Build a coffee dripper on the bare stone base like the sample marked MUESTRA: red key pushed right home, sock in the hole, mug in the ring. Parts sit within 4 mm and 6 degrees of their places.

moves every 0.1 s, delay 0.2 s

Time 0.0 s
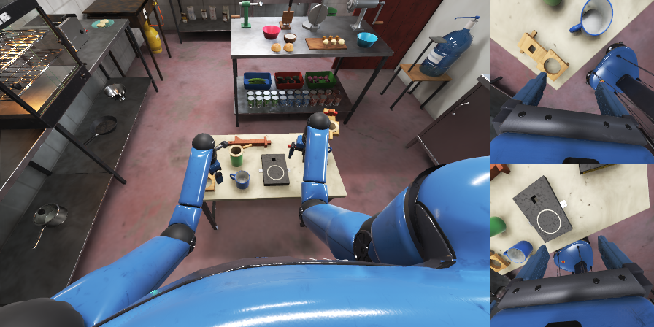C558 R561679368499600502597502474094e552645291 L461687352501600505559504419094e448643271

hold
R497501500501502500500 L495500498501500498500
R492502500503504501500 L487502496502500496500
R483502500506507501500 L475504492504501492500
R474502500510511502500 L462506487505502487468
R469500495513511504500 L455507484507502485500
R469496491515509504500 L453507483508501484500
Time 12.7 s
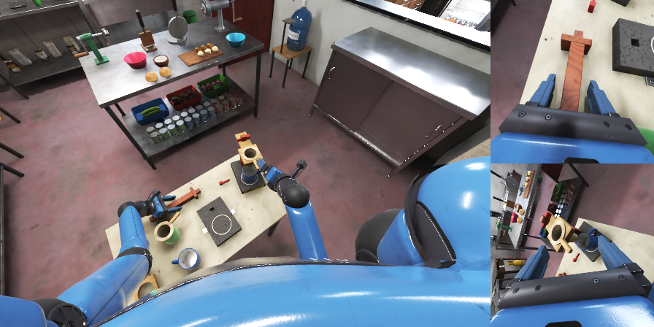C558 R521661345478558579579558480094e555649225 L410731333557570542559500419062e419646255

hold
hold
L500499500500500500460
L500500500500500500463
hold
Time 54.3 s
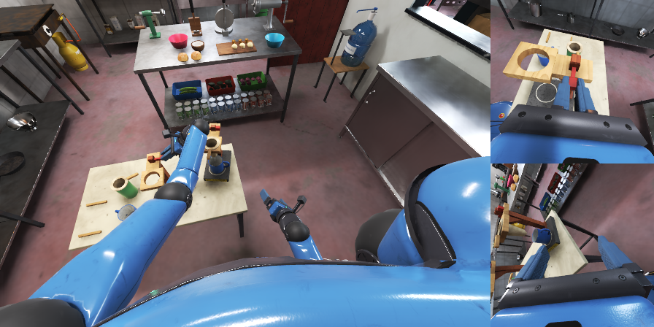C558 R525690326477557578579558481094e561639205 L405669363421558481477500597015e446624295

L492501498
hold
hold
hold
L498501500
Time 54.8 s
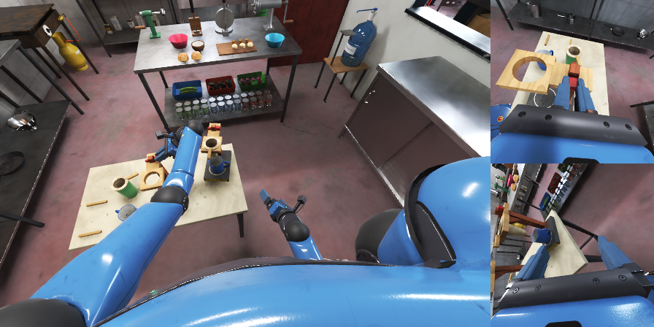C558 R525690326477557579579558481094e561639205 L400669362421558481477500597015e444626293

L495501499
L495501499
hold
L500501500
L502501500
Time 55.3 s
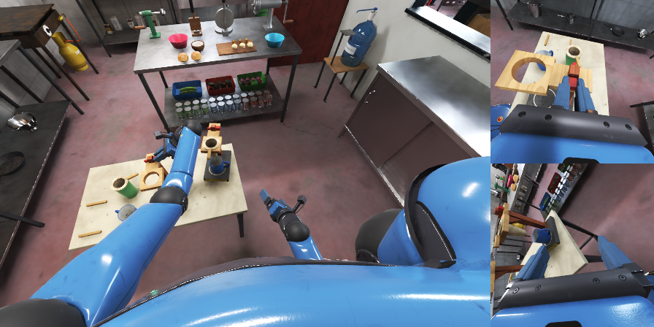C558 R525690326477557578579558481094e561639205 L398669361421558481477500597015e443626293

L503501500
L503501500
hold
hold
hold
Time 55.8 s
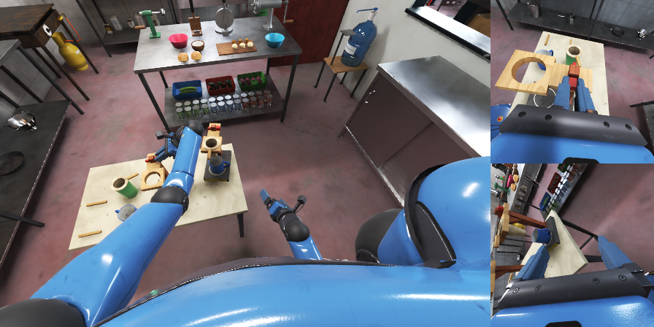C558 R525690326477558578579558481094e561639205 L400669362421558481477500597015e444626293

L499500500500500500529
hold
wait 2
L500500500
hold
hold
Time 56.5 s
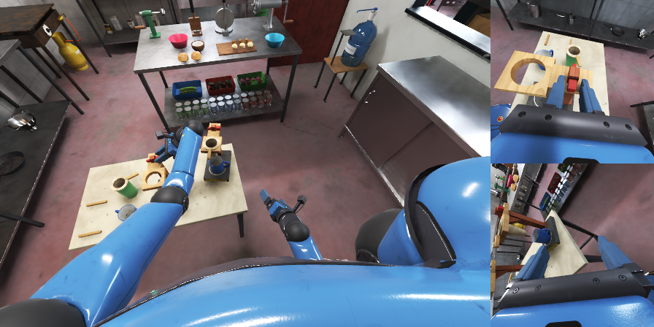C558 R525690326477558578579558481094e561639205 L400669362421558481477500597030e444626293

hold
hold
hold
L507494502
L514487504501500500500
L518478508503500500500
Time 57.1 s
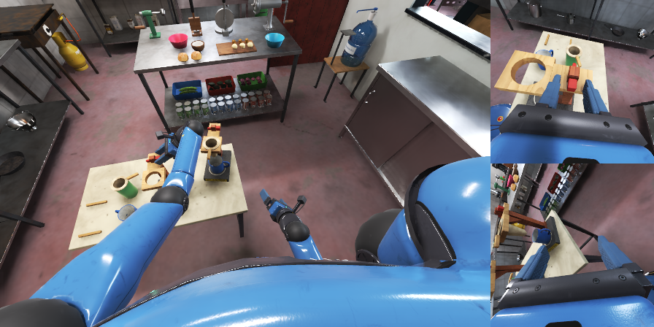C558 R525690326477558578579558481094e561639205 L400669362421558481477500597044e444626293

L517472512506500500500
L509473514509501499500
L502478512509501499503
L499485508507501500500
L499492505504500500500
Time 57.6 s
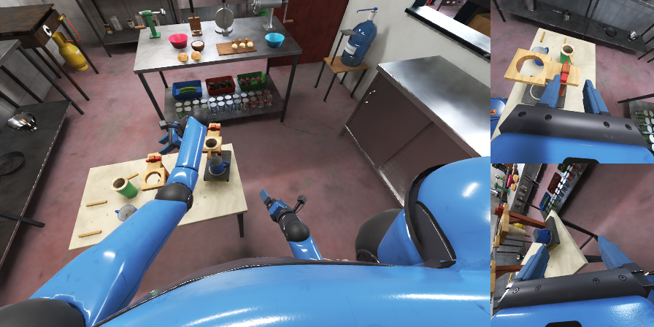C558 R525690326477557578579558481094e561639205 L407657367421560488478490597044e447624295

L499497502
hold
hold
hold
hold
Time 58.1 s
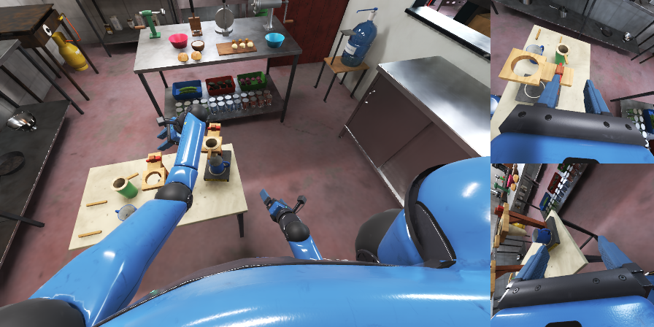C558 R525690326477558578579558481094e561639205 L407653369421561491478485596047e447624295

L500500500
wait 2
B502503500
B509511500
B517521500
B524529500
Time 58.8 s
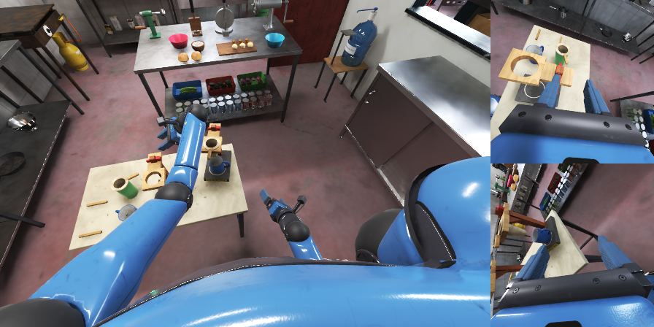C558 R525690326477557579579558481094e560639205 L407653369421561491478485596047e446624295

L493504503500500499500 B528534500
B529535500
B525531500
B518522500
L506496497 B509511500
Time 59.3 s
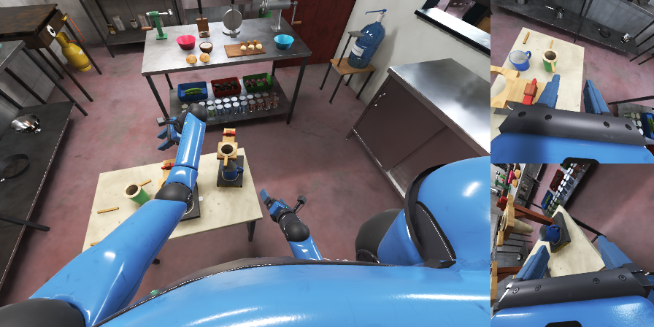C558 R526690326477558578580557481094e565639203 L407654369421561492478485596047e451624293

hold
hold
hold
hold
hold
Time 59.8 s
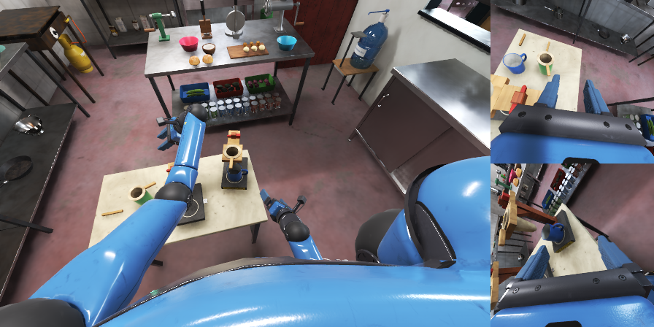C558 R525690326477557579579558481094e560639205 L407653370421561492478485596047e446624295

hold
hold
hold
hold
L501500499
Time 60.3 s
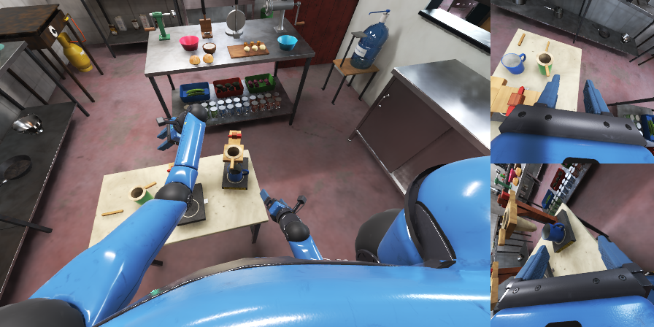C558 R525690326477558578580558481094e562639205 L407654369421561492478485596047e448624294

L494507497500498497500
L487517493500496494500
L479528488501493490500
L474537483501491487500
L472541480501490485500
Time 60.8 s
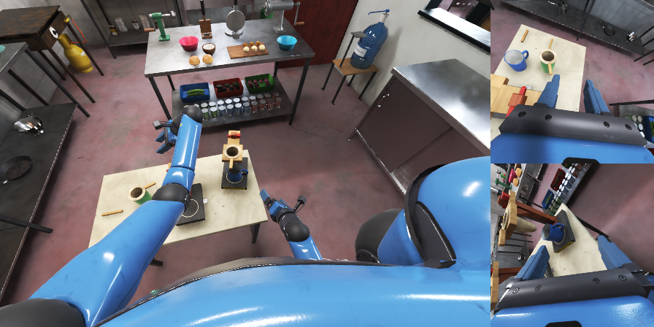C558 R525690326477558578579558481094e561639205 L403659367425566489473486595047e445625294

L472541480501490484500
L474541479502490484500
L477541479502490485500
L483537481502492487500
L490531483502493490500
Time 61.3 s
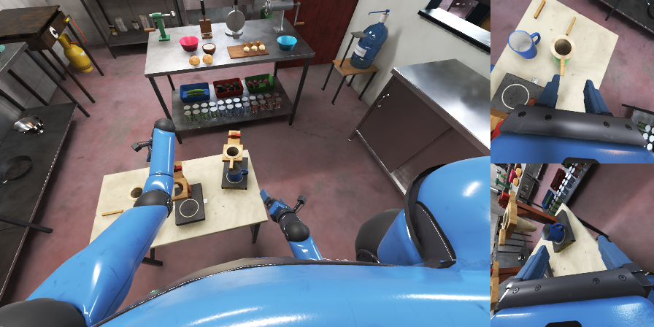C558 R525690326477557578579558481094e561639205 L388682356451584478452495588047e432628291

L496522487501495494500
L499513492501498497500
L500506497501499498500
hold
hold
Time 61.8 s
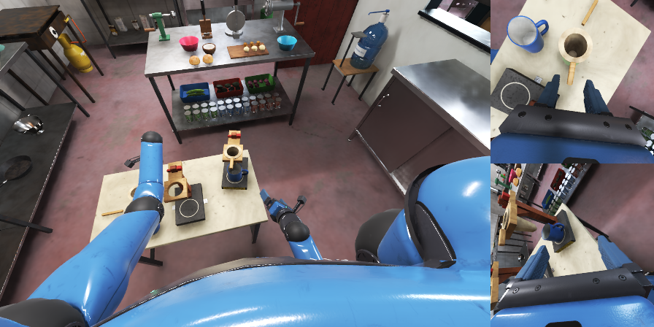C558 R525690326477558578579558481094e561639205 L384695349465591476444500583047e426630287

hold
hold
L498507498
L495515496
L493521495499500500500
L493524495
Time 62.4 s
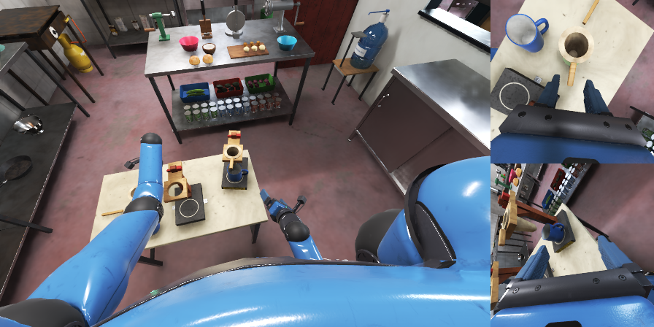C558 R525690326477557578579558481094e561639205 L384697349466591476443500583047e425630287

L494521496
L495516496500500501460
L497509498500501501460
L499504499501501500460
hold
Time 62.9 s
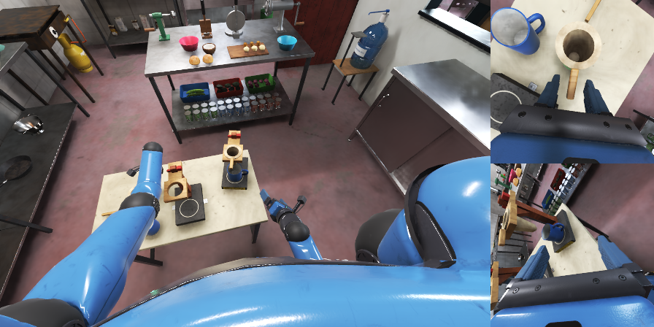C558 R525690326477558578579558481094e561639205 L381708346465590475444501583047e423627289

L500500500500500500464
hold
hold
hold
hold
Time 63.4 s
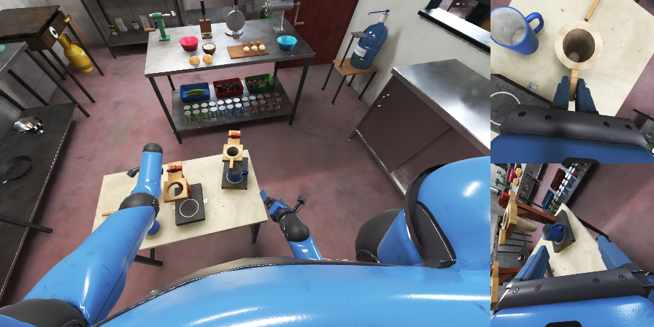C558 R525690326477557578579558481094e561639205 L380709346465590476444500583017e423627289

hold
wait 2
L500497499500501500500
L501493498500503500500
L501489497500505500500
L502486496500506500500
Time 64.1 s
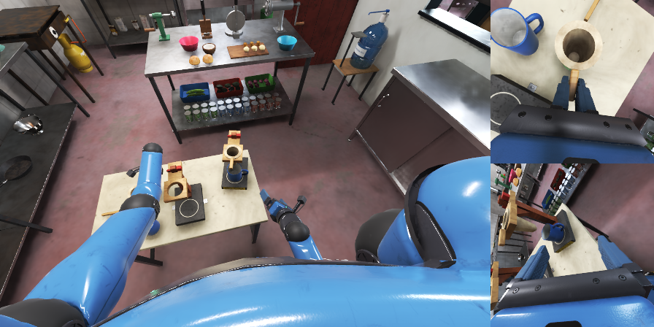C558 R525690326477558578579558481094e561639205 L380708346465591477445500584017e423628288

L502482495500508500500
L502480495499509500500
L503478494499510500500
L503476494500511500500
L502474493500512500500
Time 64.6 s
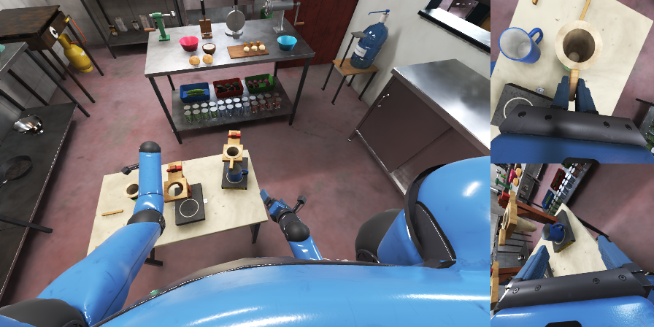C558 R525690326477557578579558481094e561639205 L381699344462591482458501591017e426636279

L502472492499513501500
L503469492499514501500
L506467494500515500500
L517464499501515500500
L527463505503514502500
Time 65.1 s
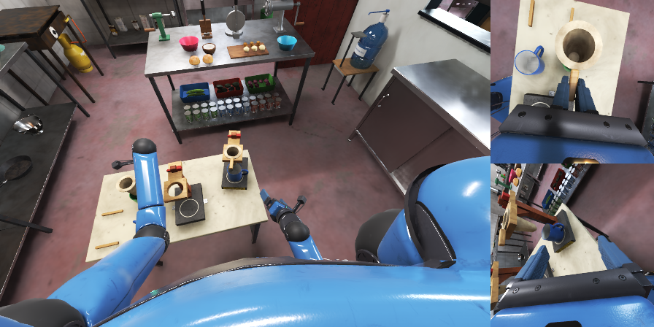C558 R525690326477558578579558481094e561639205 L383683340458590492482500598017e430643270

L525470507505510503500
L517480506507507503500
L509489504506504503500
L503495502504501502500
L501498501
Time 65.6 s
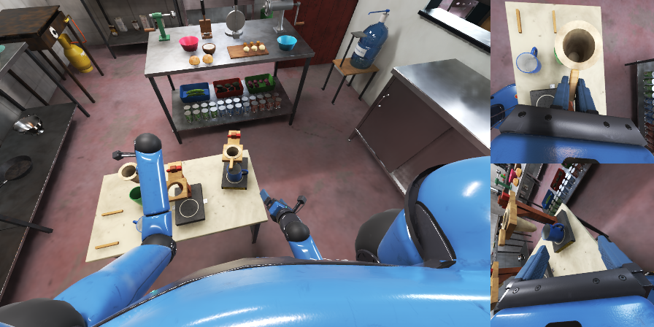C558 R525690326477558578579558481094e561639205 L394667342454588509503491600017e434646265

hold
hold
hold
B500501500
B499504499
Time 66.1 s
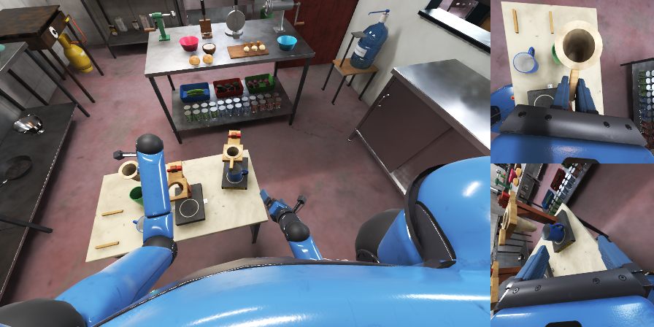C558 R525690326477558578579558481094e561639205 L395666343453588511503489599017e435646264

B497508497
B496512494
B495517493
B493521492
B491524490
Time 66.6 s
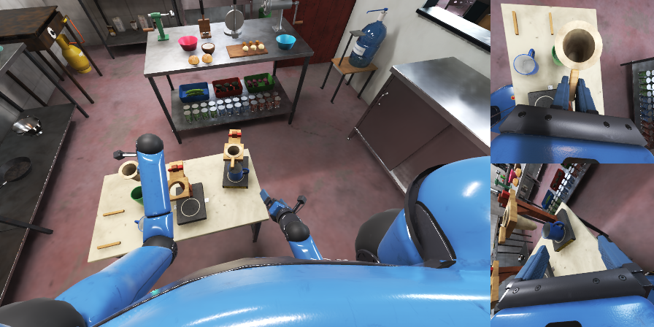C558 R525691326477558578579558481094e561639206 L394666342453588511503489599017e435646264

B491527488
B490531487
B488534486
B487537484
B487540483
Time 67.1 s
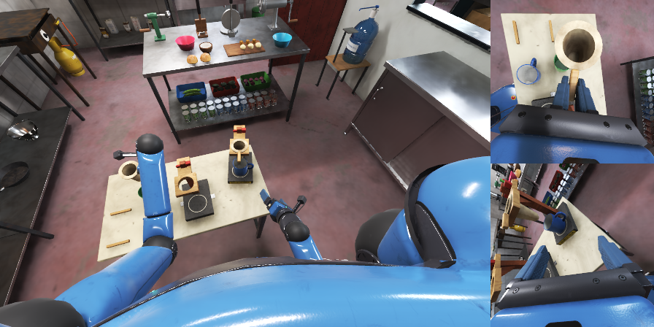C558 R525690326477557578579558481094e561639205 L394666343453588511503489599017e435646264

B486542482
B485544481
B485546481
B484548480
B484549479
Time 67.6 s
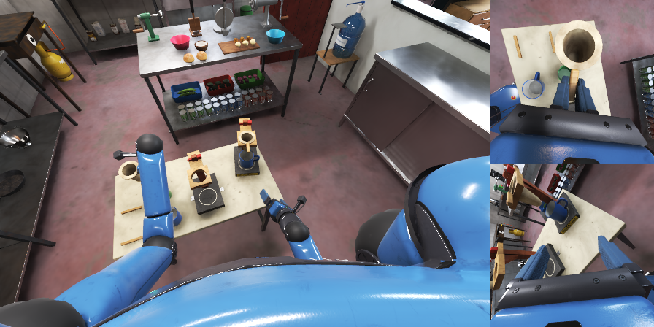C558 R525690326477557578579558481094e563639207 L395666343453588511503489599017e437646265

B484550479
B483551479
B483551479
B484551478
B484550478
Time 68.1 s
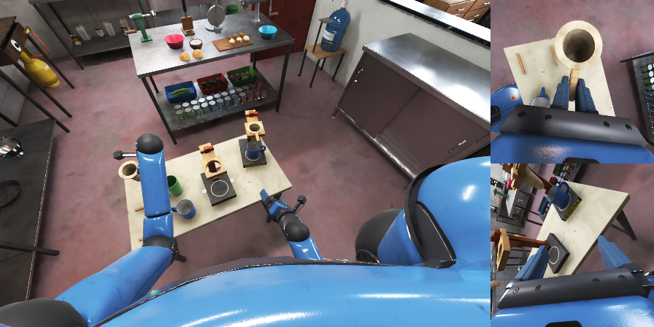C558 R525690326477558578579558481094e564639207 L395666343453588511503489599017e437646265

B483549479
B484548480
B485546481
B485544481
B486542482
